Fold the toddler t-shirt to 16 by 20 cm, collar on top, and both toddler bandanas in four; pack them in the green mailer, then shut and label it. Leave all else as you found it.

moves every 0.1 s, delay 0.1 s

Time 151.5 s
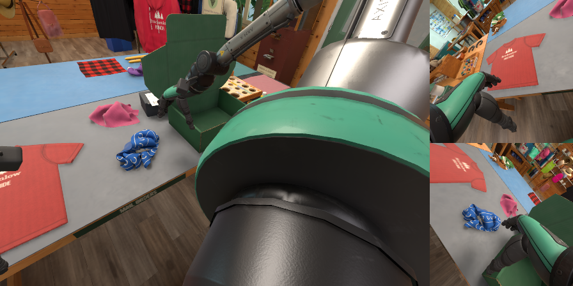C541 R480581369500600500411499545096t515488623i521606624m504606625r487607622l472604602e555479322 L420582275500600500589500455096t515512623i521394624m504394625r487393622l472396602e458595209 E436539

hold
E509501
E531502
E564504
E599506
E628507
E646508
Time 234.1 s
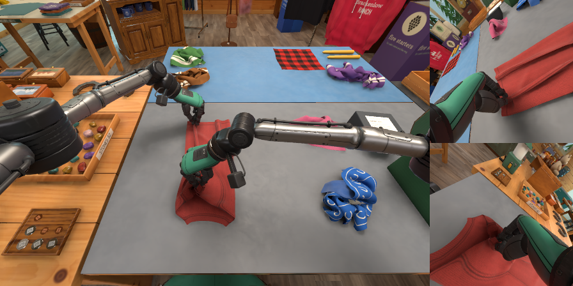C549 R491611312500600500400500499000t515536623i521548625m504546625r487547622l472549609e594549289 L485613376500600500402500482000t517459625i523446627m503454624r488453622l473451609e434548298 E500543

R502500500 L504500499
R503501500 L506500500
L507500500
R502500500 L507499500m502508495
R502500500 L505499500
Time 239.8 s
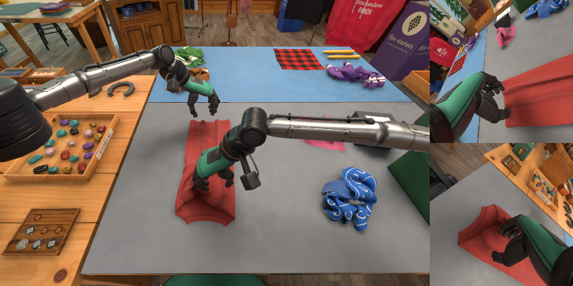C549 R504612309518598500402518500045t515517624i521577625m504576625r487577622l472579609e599545287 L494599372500600500403500474044t515483624i521424626m504424626r488423621l472421609e426540298 E500543

R501508500
R504503500
R506500500e505496498
R507500499
R508500499
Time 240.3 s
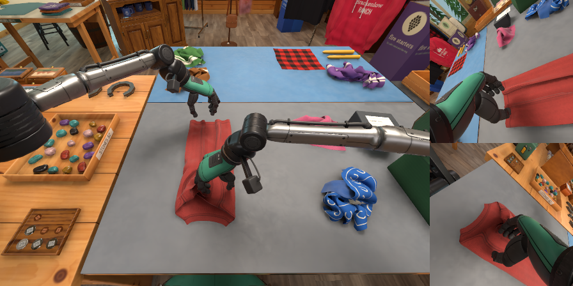C549 R507613309518598500402518499045t515517624i521577625m504576625r487577622l472579609e600545287 L494599372500600500403500474044t515483624i521424626m504424626r488423621l472421609e426540298 E500543

R508500500
R509500500
R509499499
R509499499
R508500499
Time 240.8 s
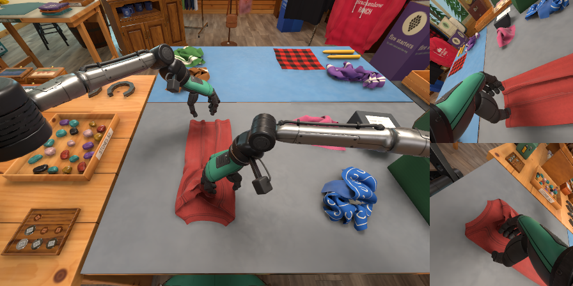C549 R511613309517598500402517499045t515517624i521577625m504576625r487577622l472579609e603545284 L494599372500600500403500474044t515483624i521424626m504424626r488423621l472421609e426540298 E500543

R508500500
R508500500
R506500500
R505500499
hold
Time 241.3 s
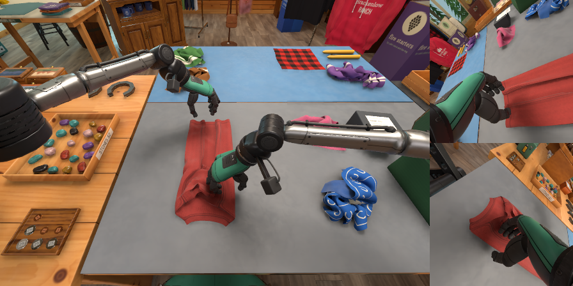C549 R514613308517598500402517499045t515517624i521577625m504576625r487577622l472579609e606545282 L494599372500600500403500474044t515483624i521424626m504424626r488423621l472421609e426540298 E500543

hold
R500500500
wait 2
R499495500500500501500t500501500r500497500l500497500
R499490500500500502500t500510499i500496500m500497499
R497486500500500503500t500502500i500499500m500498500l500499500
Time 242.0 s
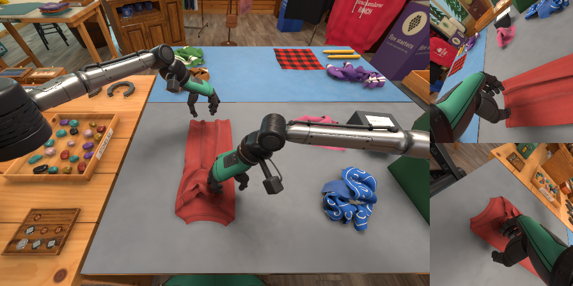C549 R514612308516599500401516499042t515519624i521576625m504576625r487575622l472577609e607544281 L494599372500600500403500474044t515483624i521424626m504424626r488423621l472421609e426540298 E500543

R496485500500500503500t500506500i500498500m500498500l500499500
R494486500500500504500t501516496i500491499m500495499
R493488499500500504500t500501500i500499500m500499500
R489492499500500504500t500494501
R485494499500500504500t499489502i500504501
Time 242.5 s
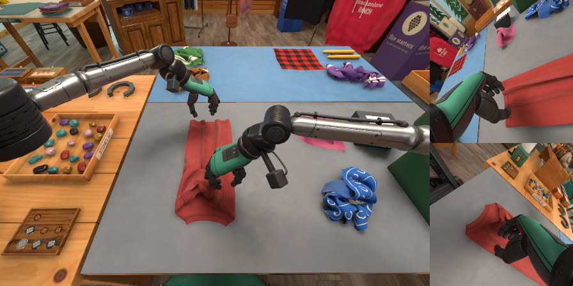C549 R510605308509600501400509499034t515524624i521573625m504573625r487574622l472576609e607543281 L494599372500600500403500474044t515483624i521424626m504424626r488423621l472421609e426540298 E500543

R481496499499501505500e491500507
R478496499500500505500
R478497499500500504500
R479499498500500504500
R482501499500500504500
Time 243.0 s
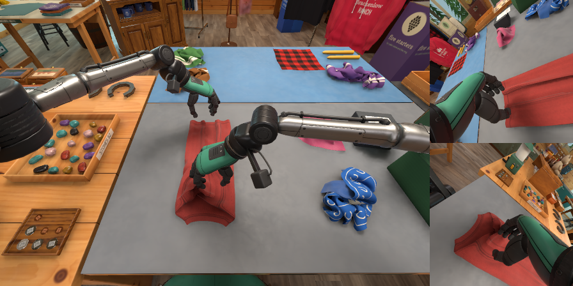C549 R499604308502600500400502499038t515520624i521574625m504573625r487574622l472576609e602545285 L494599372500600500403500474044t515483624i521424626m504424626r488423621l472421609e426540298 E500543

R485505499
R490511500
R494515500
R497516500
R499514499
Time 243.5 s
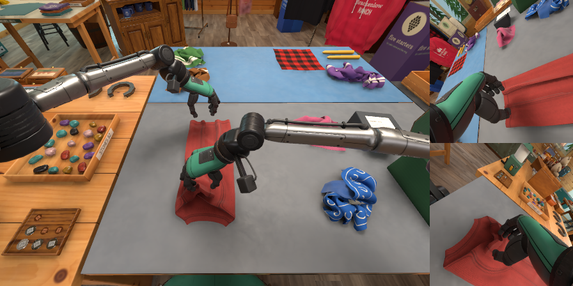C549 R495610308501600500400501499038t515520624i521574625m504573625r487574622l472576609e598548287 L494599372500600500403500474044t515483624i521424626m504424626r488423621l472421609e426540298 E500543

R501513499
R501510500
R500506500
hold
hold
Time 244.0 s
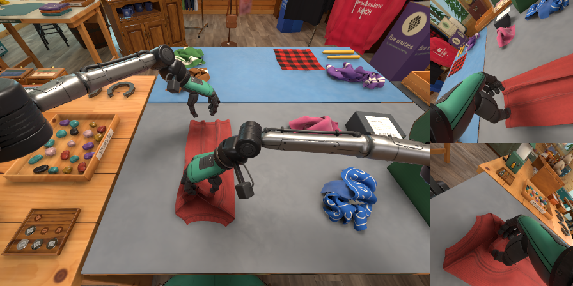C549 R495614308500600500400500499038t515520624i521574625m504573625r487574622l472576609e598550287 L494599372500600500403500474044t515483624i521424626m504424626r488423621l472421609e426540298 E500543

hold
Rt500505500i500495500m500495500r500495500l500495500
R501500500
Rt500505500i500495500m500495500r500495500
Rt500504500i500495500m500495500r500495500l501495500
Rt500503500i500495500m500495500r500495500l501494500
Rt500503500i500494500m500495500r500495500
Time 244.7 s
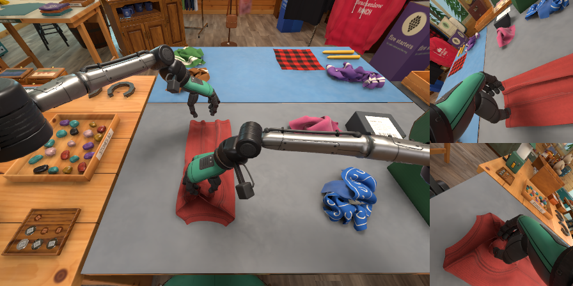C549 R495614308500600500400500499023t515527624i521566626m504565625r487566622l473568609e598550287 L494599372500600500403500474044t515483624i521424626m504424626r488423621l472421609e426540298 E500543

Rt500504500i500494500m500495500r500495500l500495500
Ri500494500m500495500r500495500l500495500
Rt500504500i500494500m500495500r500495500l500494500
Rt500504500i500494500m500495500r500495500l500494500
Rt500504500i500494500m500495500r500495500l500494500
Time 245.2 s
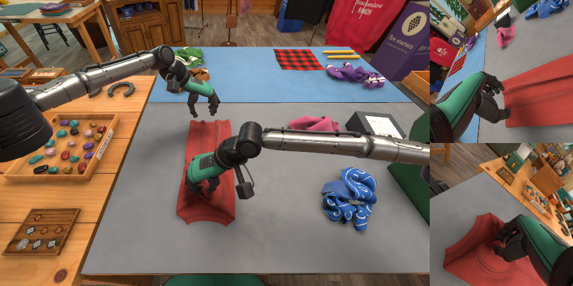C549 R495614308500600500400500499010t515532624i521557626m504558625r487558622l473559610e598550287 L494599372500600500403500474044t515483624i521424626m504424626r488423621l472421609e426540298 E500543

Rt500504500i500493500m500495500r500495500l500494500
Rt500505500i500493499m500495500r500494500l500494500
Rt500505500i500494498m500494500r500494500l500494500
Rt500505500m500494500r500494500
Rt500507499m500494499r501495500
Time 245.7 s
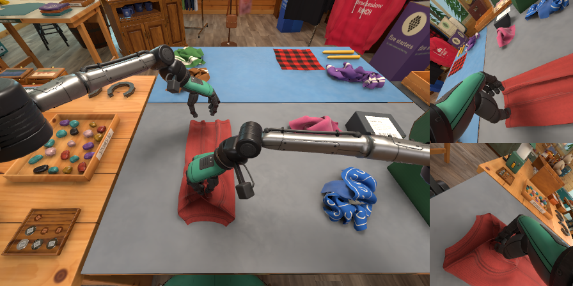C549 R495614308500600500400500499001t515535625i522550626m504552626r487551622l472551610e598550287 L494599372500600500403500474044t515483624i521424626m504424626r488423621l472421609e426540298 E500543

Rt501511497i499494498m500496498
Rt503527489i498485494m501492495
Rt505541478i497477489m502488493
Rt506544474i495475487m502487492
Rm503487492
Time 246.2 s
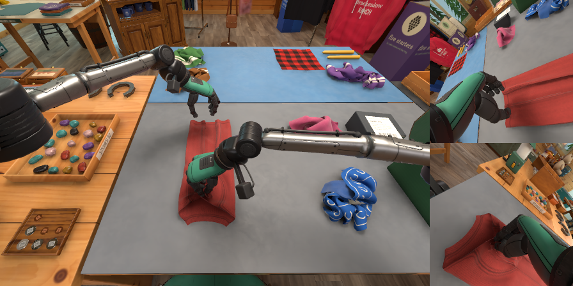C549 R495614308500600500400500499000t513540624i522551626m502549626r488547622l472549610e598550287 L494599372500600500403500474044t515483624i521424626m504424626r488423621l472421609e426540298 E500543

R501499500t508541476m504487493
Ri496473486
R502500500m504486493
hold
R502500499t508542475m504485492
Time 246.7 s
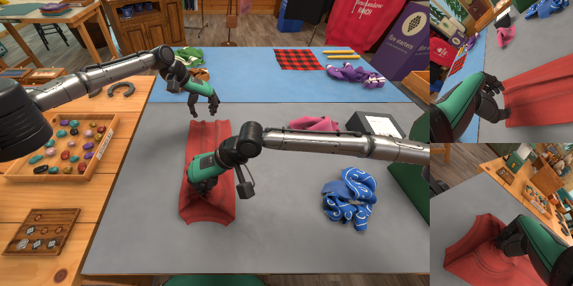C549 R496614308500600500400500499000t513541624i522551626m502550626r488547622l472549610e598550286 L494599372500600500403500474044t515483624i521424626m504424626r488423621l472421609e426540298 E500543

hold
hold
R501500500
hold
R501500500
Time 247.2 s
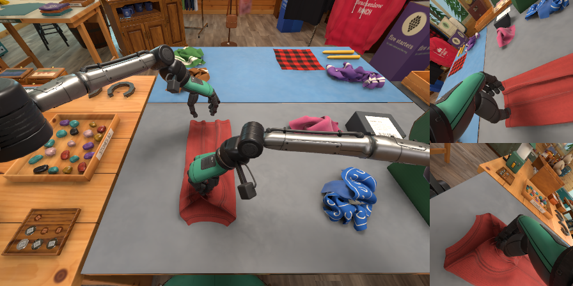C549 R496614308500600500400500499000t513541624i522551626m503550627r488547622l472549610e599550286 L494599372500600500403500474044t515483624i521424626m504424626r488423621l472421609e426540298 E500543

hold
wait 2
Rt507537480i496477489m502488493r499503500l499502500
R501499500t504515493i499496498m501504498r499511501l497511501
Rt502487500i500518501m499518499r499523502l499522501
Rt501476500i500524499m497522498r500522500l501525500
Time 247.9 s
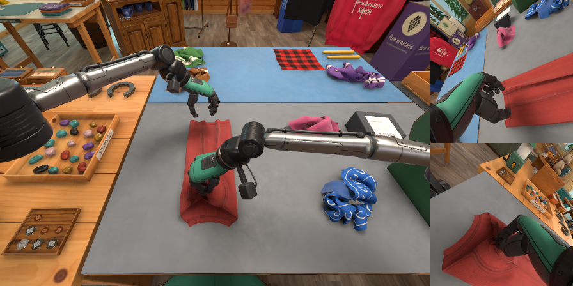C549 R497614308500600500400500499000t514542623i522555627m505557626r487558623l470560611e599550286 L494599372500600500403500474044t515483624i521424626m504424626r488423621l472421609e426540298 E500543

Rt501471501i498524498m499520499r501514499
Rt500484500i498513498r501509498
Rt500496500i499504500m500504500r500506499l501503499
hold
R501500499r500502500
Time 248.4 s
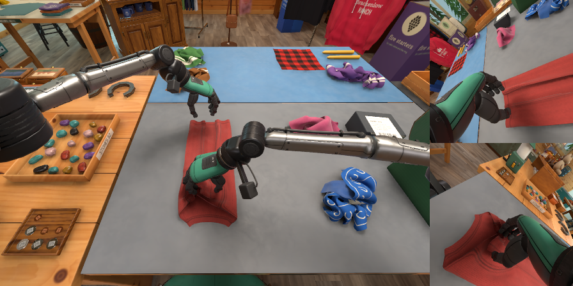C549 R497614308500600500400500499045t515516624i521577625m504576625r488575621l472578610e599550286 L494599372500600500403500474044t515483624i521424626m504424626r488423621l472421609e426540298 E500543

Ri500499500l500501500
R502500500
R502500500
R503500500
hold
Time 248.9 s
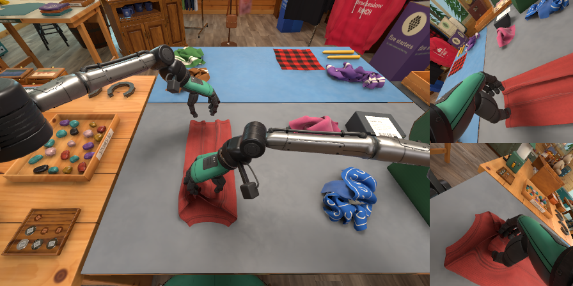C549 R498614308500600500400500499044t515517624i521576625m504576625r488576621l472579609e600550285 L494599372500600500403500474044t515483624i521424626m504424626r488423621l472421609e426540298 E500543

R503499500
R503499500
R503499500
R503500500
R504500500
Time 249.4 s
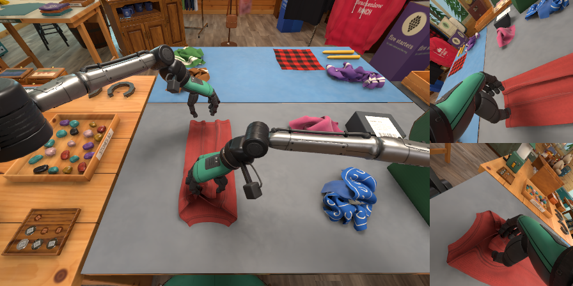C549 R499614308500600500400500499044t515517624i521576625m504576625r488576621l472579609e601550285 L494599372500600500403500474044t515483624i521424626m504424626r488423621l472421609e426540298 E500543

R504499500
R504497500
R505493499
R506489498
R506485498e509490497
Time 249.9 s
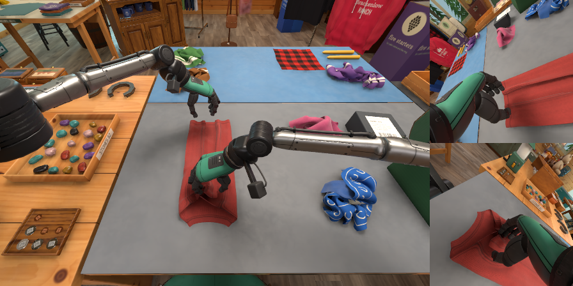C549 R502612308500600500400500499044t515517624i521576625m504576625r488576621l472579609e603549283 L494599372500600500403500474044t515483624i521424626m504424626r488423621l472421609e426540298 E500543

R508483498500504500500e510489495
R511483497500510500500e514489491
R514485496500515500500
R518486496500516500500
R522485495500516500500
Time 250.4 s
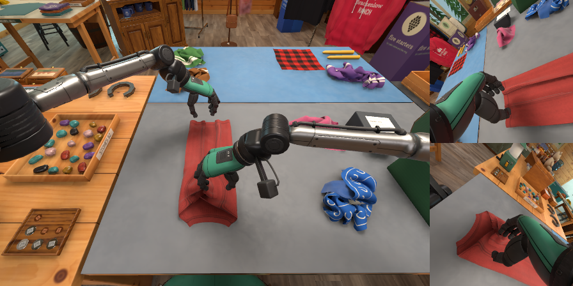C549 R507605306500600500401500514044t515517624i521576625m504576625r488576621l472579609e611544278 L494599372500600500403500474044t515483624i521424626m504424626r488423621l472421609e426540298 E500543

R525485494500516500500
R520488495500513500500
R511494498500507500500
hold
hold
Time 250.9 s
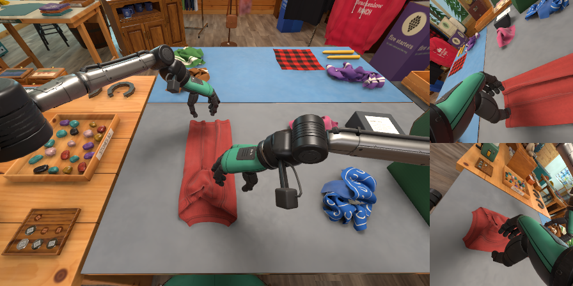C549 R515599305500600501406500534044t515517624i521576625m504576625r488576621l472579609e618541270 L494599372500600500403500474044t515483624i521424626m504424626r488423621l472421609e426540298 E500543

hold
B499500500
R500500499 B491502501
B478504502
R499499497500500500500 B467505503
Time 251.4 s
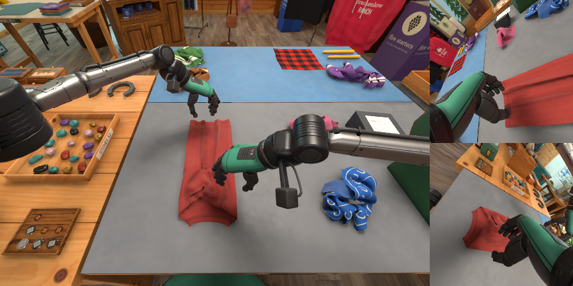C550 R515600304500600500406500534044t515517624i521576625m504576625r488576621l472579609e617541268 L494600371500600499403499474044t515483624i521424626m504424626r488423621l472421609e426539296 E500543

B468505503
B480504502
hold
hold
hold
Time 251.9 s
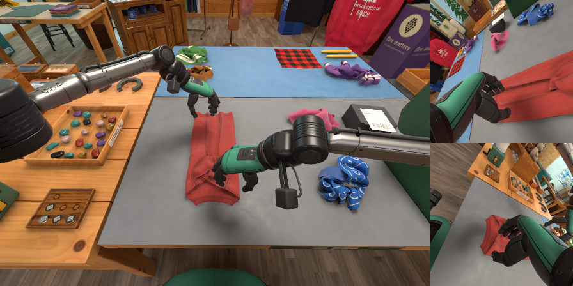C549 R515600305500600500406500534044t515517624i521576625m504576625r488576621l472579609e618541270 L494600372500600500403500474044t515483624i521424626m504424626r488423621l472421609e426540298 E500543

hold
hold
hold
hold
hold
